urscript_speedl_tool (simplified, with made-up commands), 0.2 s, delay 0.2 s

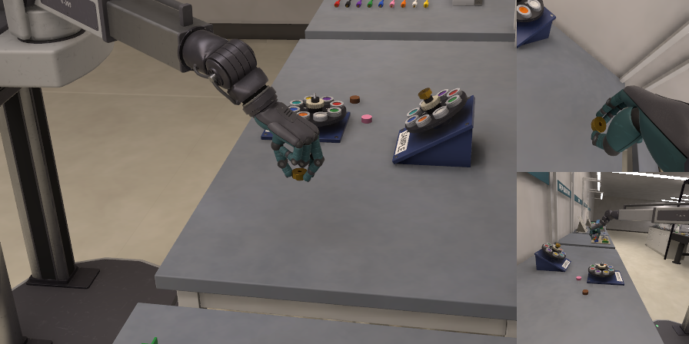R 27 704 1387, -1 100 -1, 94 1 -35, 23, tips 15 28 122, 24 67 123, 6 66 123, -8 29 70, -17 30 62. Base. Camera 831, -3 45 89, 100 7 0

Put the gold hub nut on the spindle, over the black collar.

speedl(in_tool([0.289, 0.026, 0.000, 0.03, -0.03, -1.41]), a=5)
rq_move(233)
set_thumb([0.000, 0.000, 0.000])
set_index([0.000, 0.000, 0.000])
set_middle([0.000, 0.000, 0.000])
set_ring([0.000, 0.000, 0.000])
set_little([0.000, 0.000, 0.000])
set_base([0.000, 0.000, 0.00])
